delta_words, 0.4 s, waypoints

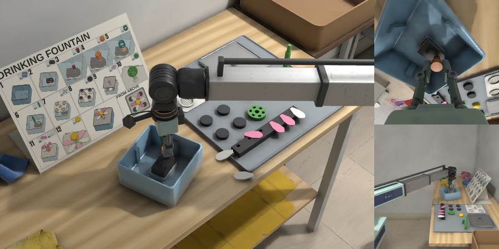R -51 1028 897, 0 100 0, -27 0 96, 25. Base. Camera 1109, 0 72 69, 100 0 0

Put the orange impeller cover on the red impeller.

R down 6 close 25 B500500500
